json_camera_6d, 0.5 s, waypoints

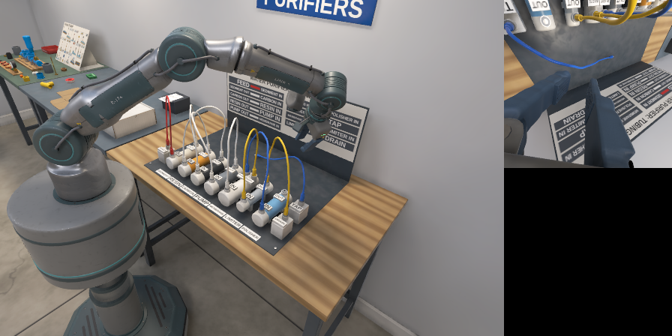R 164 -100 997, -17 39 91, -35 -88 32, 30. Base. Camera 727, 4 -82 -57
{"arm": {"position": [0.164, -0.100, 0.997], "rotation": [-0.924, 0.260, -0.282, -0.345, -0.883, 0.318], "gripper": 0.030}, "base": [0.000, 0.000, 0.000]}

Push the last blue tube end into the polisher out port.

{"arm": {"position": [0.114, -0.132, 1.114], "rotation": [-0.923, -0.369, -0.106, 0.301, -0.867, 0.396], "gripper": 0.030}, "base": [0.000, 0.000, 0.000]}
